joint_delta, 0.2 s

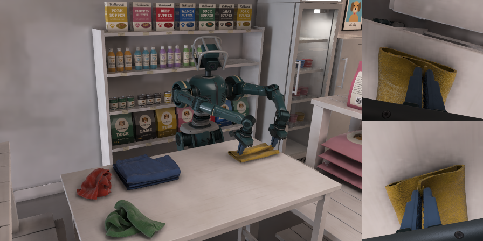R joints 94 7 -109 47 -65 91 -54, 552 -86 951, -26 0 -96, -96 0 26, 5. L joints 97 17 -115 54 -63 89 -58, 552 162 951, -26 1 -97, 97 1 -26, 5. Torso joints 415. Base. Camera 1912 -1158 1723, -84 43 -33, 45 89 1

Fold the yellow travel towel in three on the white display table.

R476462498412501523456502 L477471500435501516470502 B500500500
